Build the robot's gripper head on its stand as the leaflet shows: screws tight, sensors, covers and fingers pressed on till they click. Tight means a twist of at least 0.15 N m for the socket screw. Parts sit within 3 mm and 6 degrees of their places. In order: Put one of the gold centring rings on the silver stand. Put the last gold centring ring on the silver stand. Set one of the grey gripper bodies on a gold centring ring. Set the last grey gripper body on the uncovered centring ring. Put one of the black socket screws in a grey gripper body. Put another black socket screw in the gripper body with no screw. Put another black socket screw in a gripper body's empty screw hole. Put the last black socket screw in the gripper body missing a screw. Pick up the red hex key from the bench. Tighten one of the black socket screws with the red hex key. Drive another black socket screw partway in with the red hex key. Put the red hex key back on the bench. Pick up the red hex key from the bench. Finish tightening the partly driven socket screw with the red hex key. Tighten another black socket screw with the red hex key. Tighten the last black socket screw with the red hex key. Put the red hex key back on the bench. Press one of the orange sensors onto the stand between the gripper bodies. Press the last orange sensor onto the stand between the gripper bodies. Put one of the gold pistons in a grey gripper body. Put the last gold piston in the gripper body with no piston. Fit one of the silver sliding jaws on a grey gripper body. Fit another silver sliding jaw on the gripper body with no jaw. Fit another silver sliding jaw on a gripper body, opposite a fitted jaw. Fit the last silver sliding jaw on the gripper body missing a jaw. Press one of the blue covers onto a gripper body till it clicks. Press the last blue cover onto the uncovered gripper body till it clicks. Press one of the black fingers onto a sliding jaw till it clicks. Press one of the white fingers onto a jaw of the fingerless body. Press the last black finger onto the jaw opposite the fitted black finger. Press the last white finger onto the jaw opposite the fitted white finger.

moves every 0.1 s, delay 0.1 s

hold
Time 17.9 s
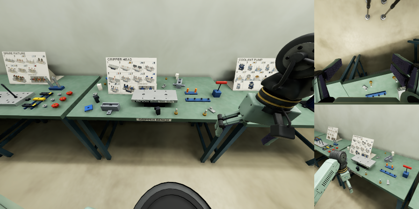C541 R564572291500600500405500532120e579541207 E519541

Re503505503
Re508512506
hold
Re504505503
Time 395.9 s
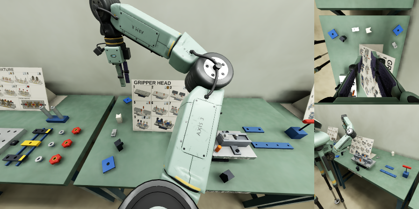C541 R460556353500600500504500600022e533530311 E501541

B504511500
B502507500
B501504500
hold
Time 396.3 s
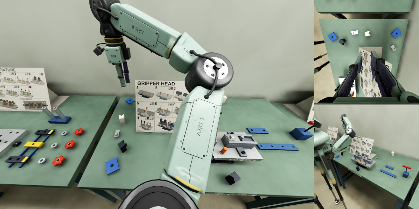C541 R460556353500600500504500600022e532530311 E501541

hold
hold
hold
hold
hold
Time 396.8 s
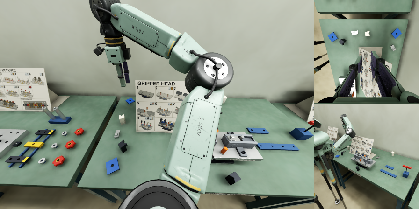C541 R460556353500600500504500600022e532531311 E501541

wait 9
R498504498
R496511495500499500504
R494523491
R491533487500498500500
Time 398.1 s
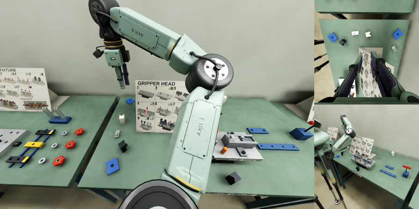C541 R459561351500600500503500600026e533532312 E501541

R488540485500497500500
R486545482500497500500
R486547482499497500500
R486547482499497501500
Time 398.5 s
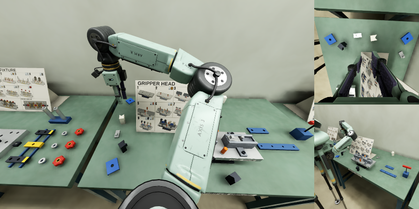C541 R454577345501600500499500600026e535537313 E501541

R486547481500497501500
R486547481500497501500
R486547481500497500500
R487545482500497500500
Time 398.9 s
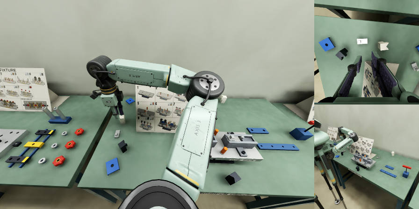C541 R448598337500600500495500600026e536545317 E501541

R488541484
R490535486500498501500
R493524491
R496515494
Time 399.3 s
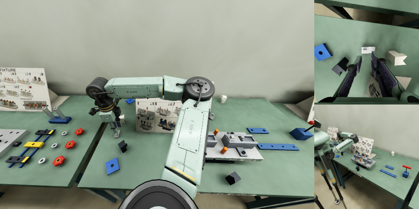C541 R443615330500600500491500600026e533552321 E501541

R498506497
hold
hold
hold
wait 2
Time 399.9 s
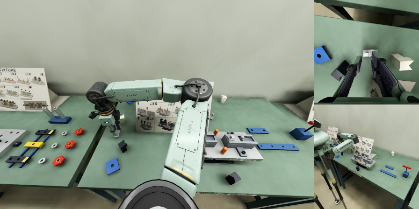C541 R442617329500600500491500600026e532553322 E501541

R500499501
hold
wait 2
R500504500
R501509500
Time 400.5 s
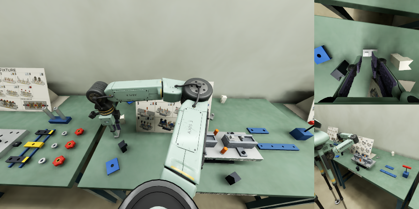C541 R442617330500600500491500600026e532553322 E501541

R501511500
R500511500
R500510500
R500508500
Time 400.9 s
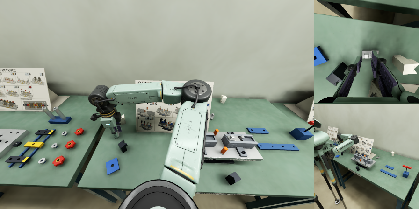C541 R442622330500600500491500600026e532556322 E501541

R500505500
hold
hold
R500500500500499500474
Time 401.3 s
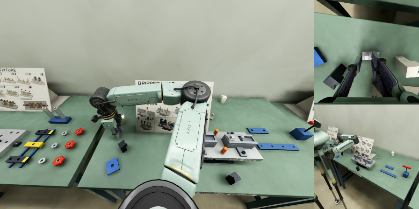C541 R442624330500600500491500600026e532556322 E501541

hold
R500500500500500500500
hold
hold
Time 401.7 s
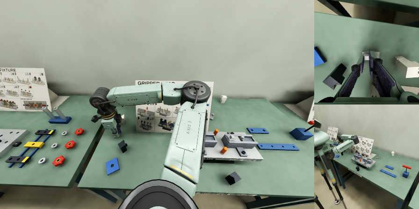C541 R442624330500600500491500600012e532556322 E501541

hold
hold
hold
R500499500
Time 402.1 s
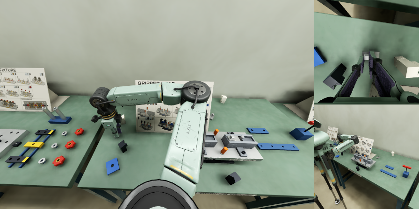C541 R442624330500600500491500600011e532556322 E501541

R500496500
R500492500
R500488500
R500487500
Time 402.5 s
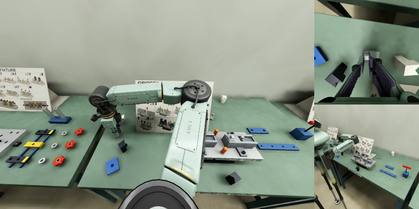C541 R442621330500600500491500600011e532555322 E501541

R500488500
R500491500
hold
hold
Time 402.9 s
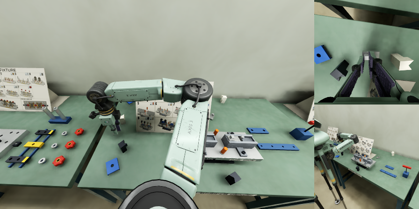C541 R442617330500600500491500600011e533553322 E501541

hold
R504498499500502500500
R509496498500505500500
R518493496500509500500
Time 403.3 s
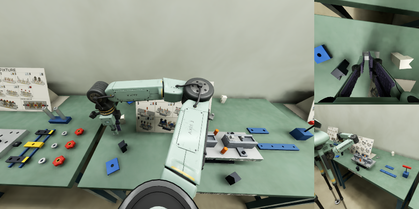C541 R444616329500600500494500600011e534552321 E501541

R526491494500513500500
R532489493500516500500
R536488492500518500500
R537487491500519500500
